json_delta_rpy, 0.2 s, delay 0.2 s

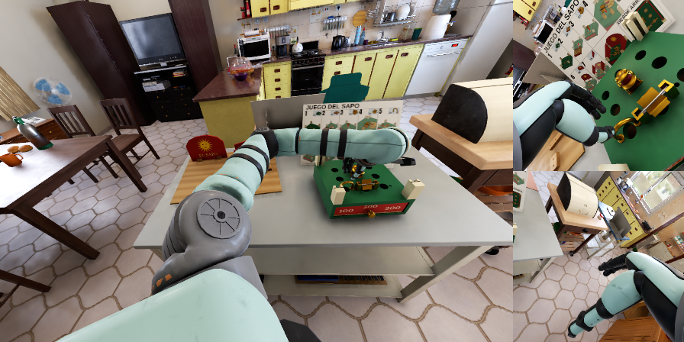R 444 -121 534, 0 0 -100, 100 0 0, 81, tips 13 -10 103, 18 89 104, 3 90 105. L 534 352 168, -4 5 -100, -46 -89 -3, 22, tips 13 -22 104, 18 -56 105, 4 -56 105. Base. Head 64 36. Camera 100 79 575, 27 73 -63, 89 -44 -12

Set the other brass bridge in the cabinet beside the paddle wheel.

{"left": {"position": {"x": -2.5, "y": 6.4, "z": 0.1}}}
